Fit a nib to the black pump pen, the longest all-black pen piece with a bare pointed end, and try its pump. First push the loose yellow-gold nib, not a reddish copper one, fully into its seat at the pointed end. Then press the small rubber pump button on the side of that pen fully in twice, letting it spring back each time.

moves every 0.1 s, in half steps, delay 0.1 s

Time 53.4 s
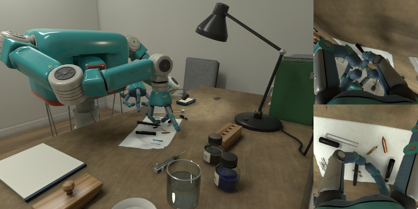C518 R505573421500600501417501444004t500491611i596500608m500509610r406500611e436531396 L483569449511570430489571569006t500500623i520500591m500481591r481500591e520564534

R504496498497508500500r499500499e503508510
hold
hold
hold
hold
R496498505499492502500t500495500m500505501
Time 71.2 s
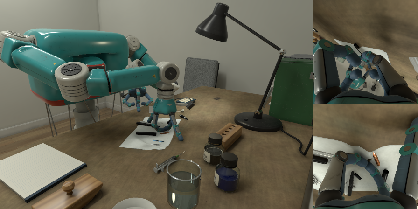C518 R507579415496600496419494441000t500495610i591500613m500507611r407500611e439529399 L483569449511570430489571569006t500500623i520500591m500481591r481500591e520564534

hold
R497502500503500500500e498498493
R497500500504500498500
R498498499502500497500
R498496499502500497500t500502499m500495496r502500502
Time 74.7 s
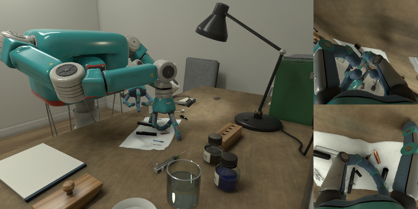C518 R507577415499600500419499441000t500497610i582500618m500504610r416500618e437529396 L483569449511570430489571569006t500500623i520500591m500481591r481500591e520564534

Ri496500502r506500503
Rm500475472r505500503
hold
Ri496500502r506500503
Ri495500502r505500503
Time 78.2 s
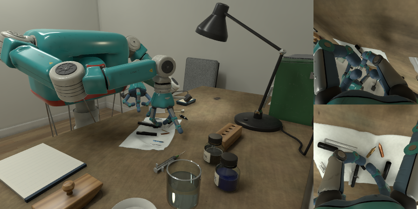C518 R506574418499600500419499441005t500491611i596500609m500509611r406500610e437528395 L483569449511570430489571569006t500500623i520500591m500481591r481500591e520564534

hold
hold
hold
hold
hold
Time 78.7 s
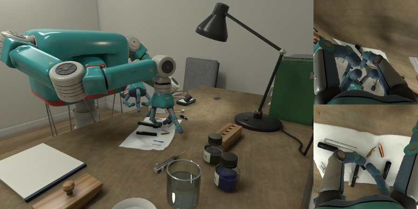C518 R506574418499600500419499441005t500491611i596500609m500509611r405500610e437528395 L483569449511570430489571569006t500500623i520500591m500481591r481500591e520564534

hold
hold
hold
hold
hold
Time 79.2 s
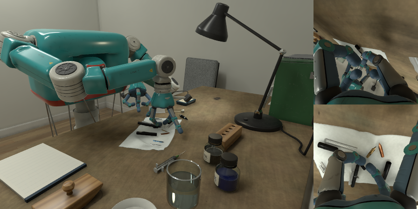C518 R506574418499600500419499441005t500491611i596500609m500509611r405500610e437528395 L483569449511570430489571569006t500500623i520500591m500481591r481500591e520564534

hold
hold
hold
hold
hold
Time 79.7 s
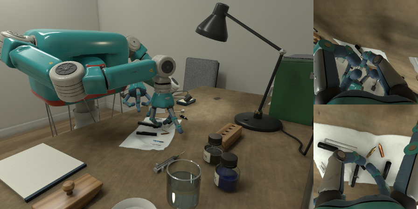C518 R506574418499600500419499441005t500491611i596500609m500509611r405500610e438528395 L483569449511570430489571569006t500500623i520500591m500481591r481500591e520564534

hold
hold
hold
hold
hold
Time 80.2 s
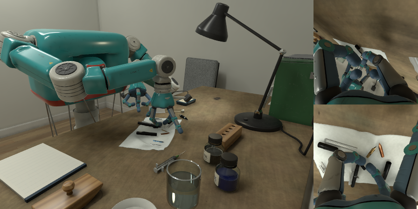C518 R506574418499600500419499441005t500491611i596500609m500509611r405500610e437528395 L483569449511570430489571569006t500500623i520500591m500481591r481500591e520564534

hold
hold
hold
hold
hold
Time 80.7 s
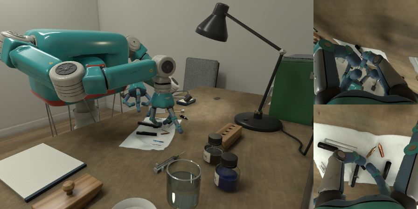C518 R506574418499600500419499441005t500491611i596500609m500509611r405500610e437528395 L483569449511570430489571569006t500500623i520500591m500481591r481500591e520564534

hold
hold
hold
hold
hold
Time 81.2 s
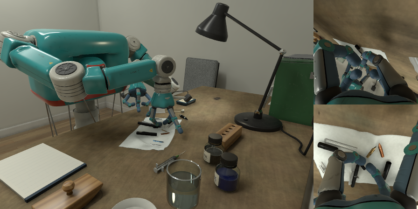C518 R506574418499600500419499441005t500491611i596500609m500509611r405500610e437528395 L483569449511570430489571569006t500500623i520500591m500481591r481500591e520564534

hold
hold
hold
hold
hold
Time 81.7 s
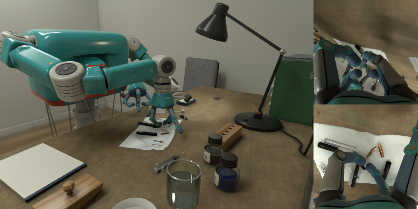C518 R506574418499600500419499441005t500491611i596500609m500509611r405500610e437528395 L483569449511570430489571569006t500500623i520500591m500481591r481500591e520564534

hold
hold
hold
hold
hold
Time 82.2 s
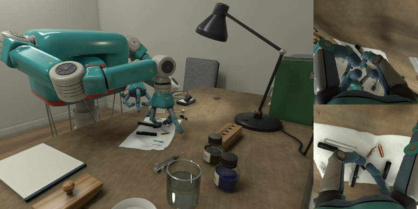C518 R506574418499600500419499441005t500491611i596500609m500509611r405500610e437528395 L483569449511570430489571569006t500500623i520500591m500481591r481500591e520564534

hold
R504506495505494504500t500499500
R507514488508488509500
R509514489
R504512495
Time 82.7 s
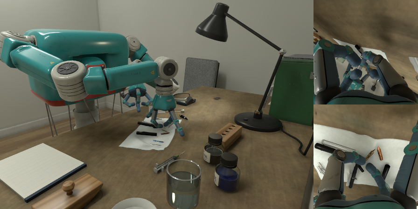C518 R507575416496600503422499438005t500490611i596500609m500509611r405500610e439527397 L483569449511570430489571569006t500500623i520500591m500481591r481500591e520564534

R500510497500498500500r498500498
R500510500
R499508502
R499506502i501500499
Ri501500499
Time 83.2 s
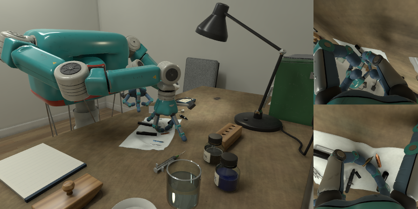C518 R508579415495600503423498436006t500490611i597500608m500509611r405500610e439528398 L483569449511570430489571569006t500500623i520500591m500481591r481500591e520564534

Ri501500499
Rm500501501
Rt500499501
Rt500503501i498500502m500497501
Rt500504501m500496501
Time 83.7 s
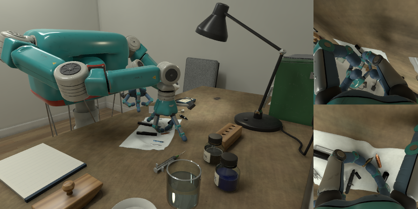C518 R508579416496600503423499436005t500490610i598500607m500509611r405500610e439528398 L483569449511570430489571569006t500500623i520500591m500481591r481500591e520564534

hold
Rt500504500m500495500
Rt500501500m500498499
Rt500503498i497500503m500495497r500500499
Rt500504497i494500505m500493495r503500503
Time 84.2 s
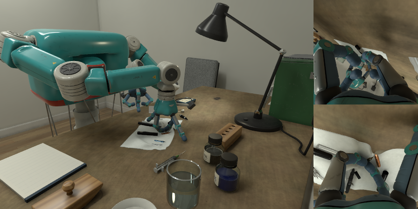C518 R508579415496600503423499436000t500494611i597500607m500506612r405500610e439528398 L483569449511570430489571569006t500500623i520500591m500481591r481500591e520564534

Ri493500506r505500504
Rm500494496r504500503
Ri495500504r504500503
Ri495500504r504500503
hold
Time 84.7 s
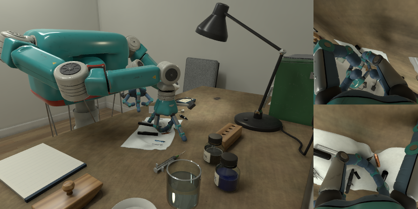C518 R508579415496600503423499436000t500496609i596500609m500505611r411500615e439528398 L483569449511570430489571569006t500500623i520500591m500481591r481500591e520564534

Ri495500504r503500502
Rr501500501
hold
Rr502500501
Rr501500501
